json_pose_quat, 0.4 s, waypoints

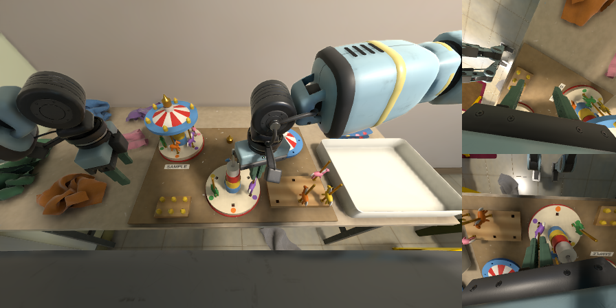R 395 -67 172, -1 0 -100, -27 96 0, 5. L 399 283 185, -1 -1 -100, 96 29 -1, 58. Base. Head 0 51. Camera 176 0 535, 62 0 -78, 0 -100 0
{"right": {"position": [0.395, -0.067, 0.172], "rotation": [0.003, 0.139, -0.990, -0.002], "gripper": 0.005}, "left": {"position": [0.399, 0.283, 0.185], "rotation": [0.000, -0.596, -0.803, 0.005], "gripper": 0.058}, "base": [0.000, 0.000, 0.000], "head": [0.000, 0.898]}

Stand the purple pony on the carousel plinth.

{"right": {"position": [0.394, -0.066, 0.168], "gripper": 0.000}, "left": {"position": [0.399, 0.282, 0.185], "rotation": [0.000, -0.596, -0.803, 0.006]}, "base": [-0.001, 0.000, 0.000], "head": [-0.001, 0.886]}
